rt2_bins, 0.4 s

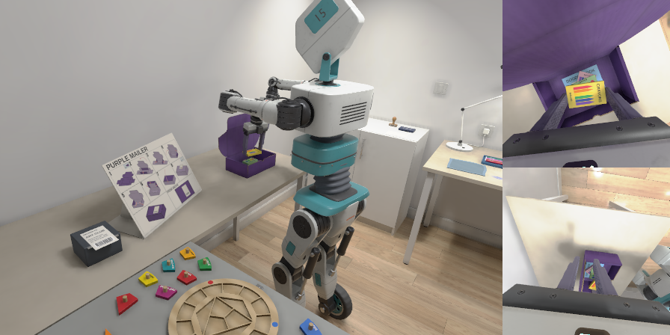R 625 -194 180, -10 36 -93, -98 -17 4, 34. L 506 -4 101, 14 -1 -99, -10 -100 0, 91. Base. Camera -733 1110 734, 68 -61 -40, -65 -76 4

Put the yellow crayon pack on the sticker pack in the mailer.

0 128 128 128 128 128 128 187 136 130 98 128 128 127 79 128 128 128
